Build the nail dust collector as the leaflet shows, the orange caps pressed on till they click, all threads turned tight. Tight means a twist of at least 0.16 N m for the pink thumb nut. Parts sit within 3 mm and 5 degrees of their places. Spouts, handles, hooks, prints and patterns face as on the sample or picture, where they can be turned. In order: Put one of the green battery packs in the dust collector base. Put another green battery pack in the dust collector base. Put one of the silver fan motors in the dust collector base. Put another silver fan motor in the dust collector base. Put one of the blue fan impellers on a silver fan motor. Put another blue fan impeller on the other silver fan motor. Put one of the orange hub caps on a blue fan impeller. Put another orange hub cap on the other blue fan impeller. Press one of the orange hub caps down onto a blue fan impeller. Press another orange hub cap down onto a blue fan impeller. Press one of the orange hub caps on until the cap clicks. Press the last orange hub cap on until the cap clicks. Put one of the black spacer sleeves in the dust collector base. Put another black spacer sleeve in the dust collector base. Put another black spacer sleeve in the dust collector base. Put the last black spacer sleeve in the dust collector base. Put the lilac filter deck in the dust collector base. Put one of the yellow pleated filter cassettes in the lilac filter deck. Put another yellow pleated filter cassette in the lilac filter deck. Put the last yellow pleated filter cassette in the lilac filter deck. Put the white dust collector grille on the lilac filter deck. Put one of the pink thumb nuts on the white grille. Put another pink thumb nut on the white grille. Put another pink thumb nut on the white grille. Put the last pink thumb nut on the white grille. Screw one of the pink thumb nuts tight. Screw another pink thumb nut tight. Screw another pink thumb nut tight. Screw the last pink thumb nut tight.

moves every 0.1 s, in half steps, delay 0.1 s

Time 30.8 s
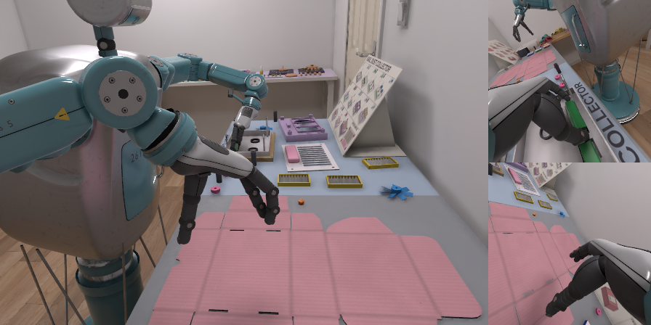C523 R489558351500600500592500540096t515488623i521606624m504606625e405525308 L484593525466594501509502600049t516497624i515410626m506456569e444532577

L496496502t500489500i500511500
Lt500488500i500511500
Lt500498500i500501500
Lt500491500i500509500m500500498
Lt501483499i501517499m500500497
Lt501481498i502519498m500500497
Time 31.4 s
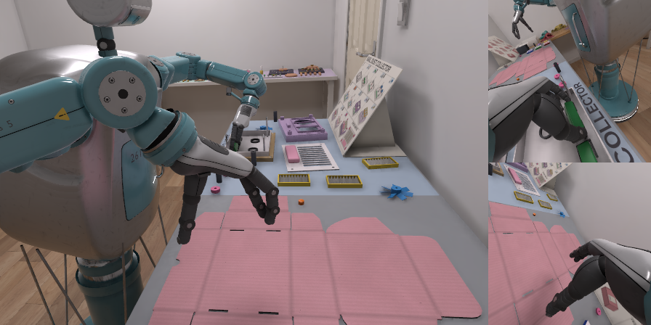C523 R489558351500600500592500540096t515488623i521606624m504606625e405525308 L483592525466594503508500600041t515492624i515415626m506456574e443531577

Lt501479498i502520498m500500497
Lm500500497
Lm500500497
Lm500500497
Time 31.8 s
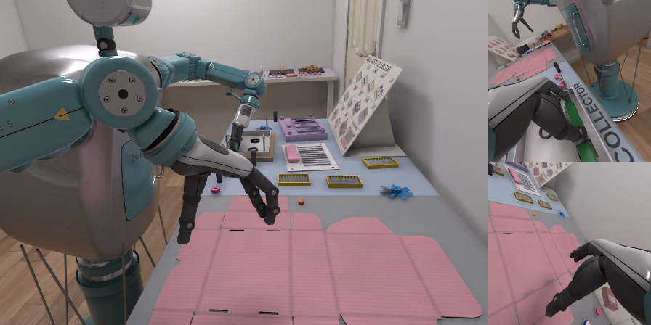C523 R489558351500600500592500540096t515488623i521606624m504606625e405525308 L483592525466594503508499600040t515491624i515416626m506456569e443531577

L500500500
L500492500m500500497
L500486500
L500488500m500500497
Lt500480497i502521497m500499498
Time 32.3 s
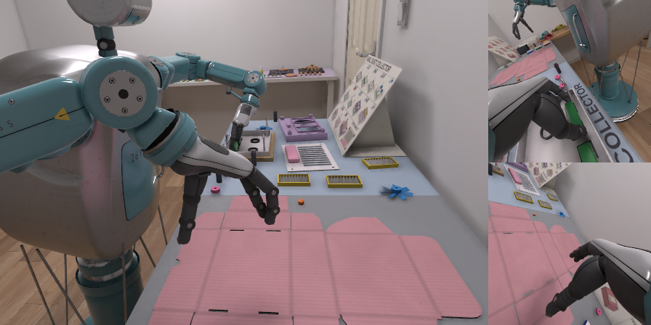C523 R489558351500600500592500540096t515488623i521606624m504606625e405525308 L483590525466594503508499600033t517486625i516418626m506456565e443531577

hold
Lm500499499
hold
hold
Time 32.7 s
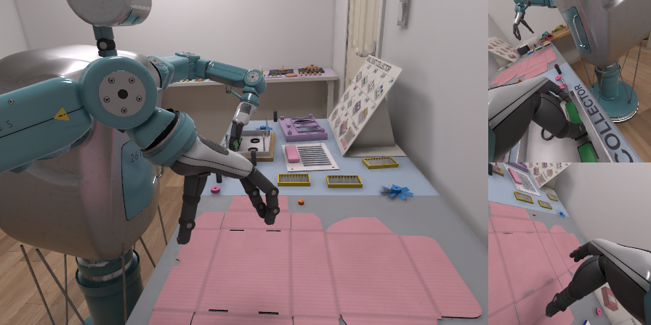C523 R489558351500600500592500540096t515488623i521606624m504606625e405525308 L483590525466594503508500600034t516486625i516419626m506455563e443531577

hold
Lt501490499i500511499
Lt500501500i500501500
Li500499500
Lt499502500i500498500
Lt499503500i500498500
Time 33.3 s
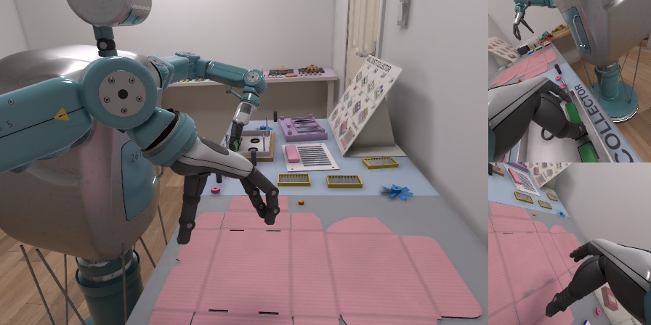C523 R489558351500600500592500540096t515488623i521606624m504606625e405525308 L483590525466594503508500600035t516486625i516417626m506455563e443531577

Lt500504500i501498500
Lt500509500i500492500m500501504
Lt499512500i499489500m500502507
Li499492500m500501508
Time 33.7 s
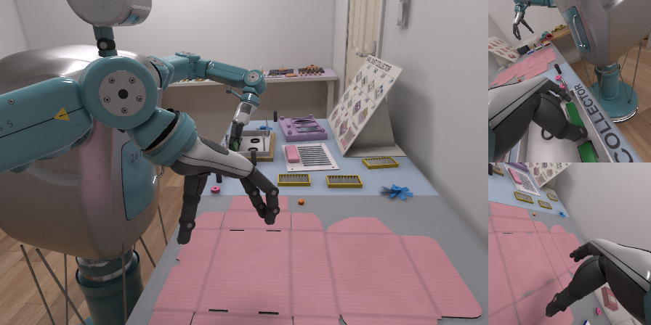C523 R489558351500600500592500540096t515488623i521606624m504606625e405525308 L483590525466594503508500600045t516493625i516411626m506456565e443531577

Li499498499m500500506
Lm500500504
Lm500500503
Lt500501499
hold
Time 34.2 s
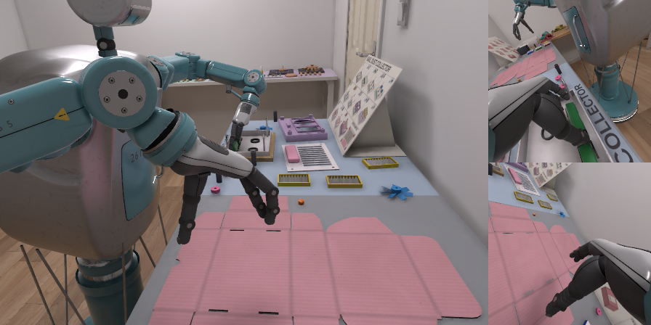C523 R489558351500600500592500540096t515488623i521606624m504606625e405525308 L483590525466594503508500600053t515500625i515406625m506457573e443531577

hold
L500500500499502494500t500497500i500504500
L500500500498502489500t500496501i500504501
L500500500497502486500t500489501i500511501m500500498
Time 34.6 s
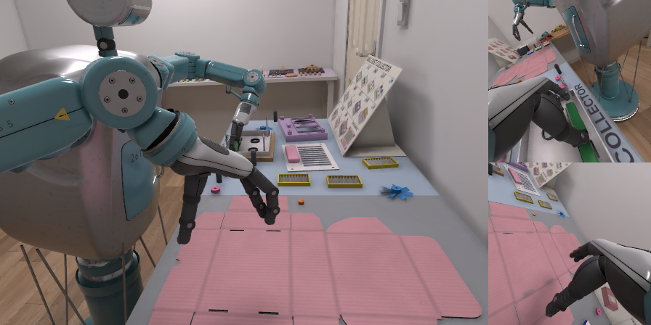C523 R489558351500600500592500540096t515488623i521606624m504606625e405525308 L483590525469595503509500600052t515499624i515408625m506457574e442531577

L500502500499504487500t500497500i500504500m500500501
L500502500t500492500i500508500m500500499
L500502500499500497500t500503499i500495499m500500501
L500504500i500494500
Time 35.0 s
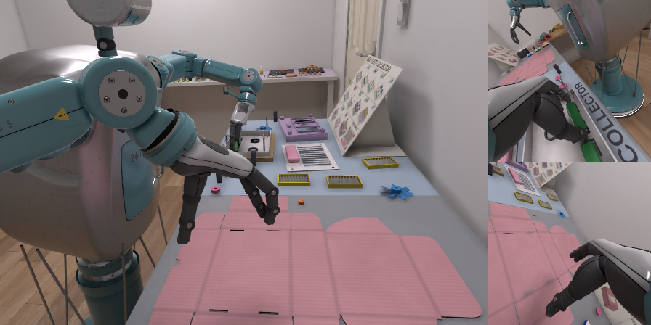C523 R489558351500600500592500540096t515488623i521606624m504606625e405525308 L483590525475597502510500599041t515492625i515415626m506457573e440529578

L500510500t500504500i500493500
L500512500i500498500
L500512500i500501500
hold
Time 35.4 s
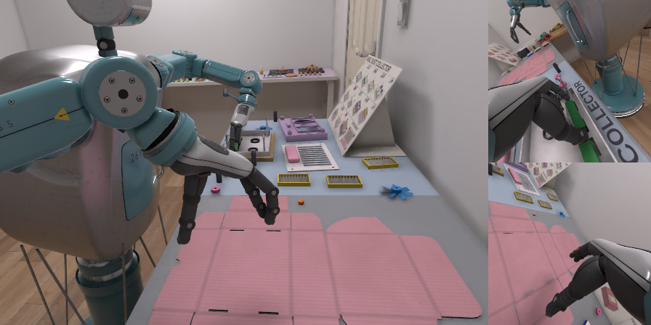C523 R489558351500600500592500540096t515488623i521606624m504606625e405525308 L483592525475597502510500600048t515496625i515409626m506457574e440529578

hold
L500500500
Lt500496500i500505500
Lt500490500i500510500
Lt500490500i500511500
